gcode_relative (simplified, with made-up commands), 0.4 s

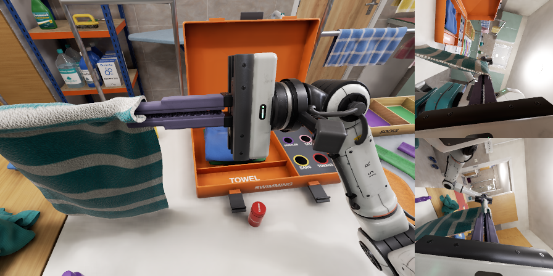R 355 62 1130, -2 100 0, 35 1 94, 4. L 348 267 1130, 2 -100 0, 35 1 93, 4. Base. Head -5 42. Camera 153 -7 1267, 74 -7 -67, -9 -100 0

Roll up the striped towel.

T1 G91 G1 X-6.5 Y-0.8 Z-12.9 A0.5 B-16.5 C-0.1 S0.0
T2 G91 G1 X-6.2 Y-1.7 Z-12.3 A0.4 B-16.7 C0.1 S0.0
